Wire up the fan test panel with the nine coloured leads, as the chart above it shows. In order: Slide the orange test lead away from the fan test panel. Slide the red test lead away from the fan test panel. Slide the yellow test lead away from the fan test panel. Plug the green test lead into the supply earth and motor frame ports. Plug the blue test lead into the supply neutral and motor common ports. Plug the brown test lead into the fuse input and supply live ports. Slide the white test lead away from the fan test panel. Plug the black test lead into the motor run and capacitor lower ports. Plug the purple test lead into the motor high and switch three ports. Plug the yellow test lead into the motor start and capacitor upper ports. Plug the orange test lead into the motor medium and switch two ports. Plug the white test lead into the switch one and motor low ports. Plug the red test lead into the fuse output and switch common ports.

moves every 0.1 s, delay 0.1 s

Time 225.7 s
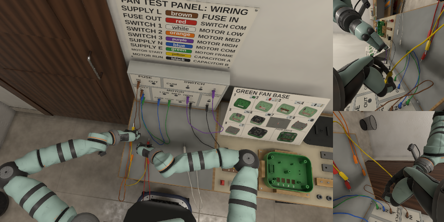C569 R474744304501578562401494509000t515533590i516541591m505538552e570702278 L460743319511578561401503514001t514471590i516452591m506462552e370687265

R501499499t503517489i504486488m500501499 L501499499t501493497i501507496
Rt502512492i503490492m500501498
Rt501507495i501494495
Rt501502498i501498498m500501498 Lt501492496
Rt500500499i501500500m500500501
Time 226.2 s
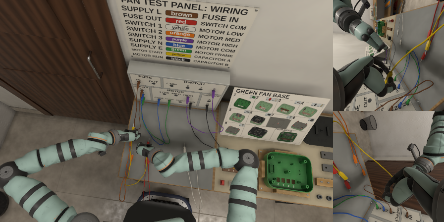C569 R474744304501578562401494509000t515534590i517541590m505539551e570702277 L460743319511578561401503514001t515471590i516452591m506462552e370687265

R500502499t500499500i500502501m500499502
R500508499t500495500i499507501m500498506
R500517498500499499500t500490502i499512501m500498509
R499528498501498498500t500490501i498513501m500499506
R498537498501498498500i498509500m500500505
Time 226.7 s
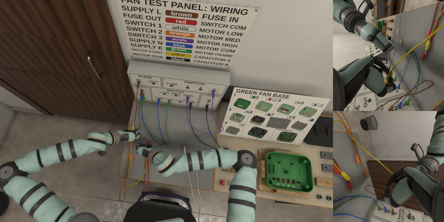C569 R474751304502578562400496508004t514527590i516550592m505537558e569708277 L460743319511578561401503514001t515471590i516452591m506462552e370687265

R498542497501498498500t500497500m500500504
R498540497501499498500i499501500
R499532498502499498500t500501500
R500524498
R500515498i500499500
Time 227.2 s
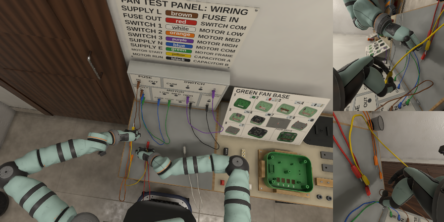C569 R473770303503577564400499506012t514522591i515557592m505536562e566720274 L460743319511578561401503514001t515471590i516452591m506462552e370687265

R500508498500499500500
hold
hold
hold
R500504500500498500500e499496502
